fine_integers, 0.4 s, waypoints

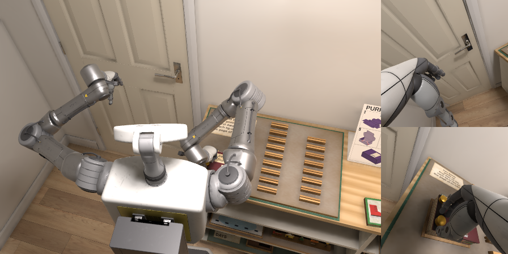R 448 -92 95, 0 0 -100, 93 -38 0, 30, tips 15 28 134, 25 74 135, 6 74 135, -11 43 71. L 585 337 397, 0 0 -100, -100 0 0, 104, tips 9 10 133, 25 -112 135, 7 -113 135, -11 -113 131. Base. Camera -467 -243 1523, 61 14 -78, 15 -99 -6
44780,-9243,9490,-26086,-17496,5,2961,1483,2779,13395,2532,7355,13506,648,7365,13481,-1057,4341,7093,58478,33700,39676,22199,-22178,-5,10370,877,989,13310,2492,-11247,13484,653,-11255,13531,-1135,-11324,13129,0,0,0

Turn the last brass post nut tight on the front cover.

44883,-9395,9627,-17649,-26064,21,3004,1454,2714,13397,2531,7359,13504,644,7362,13510,-1062,4348,7061,58491,33681,39695,22212,-22190,-18,10370,877,988,13310,2492,-11247,13484,654,-11254,13532,-1135,-11324,13129,0,9,1
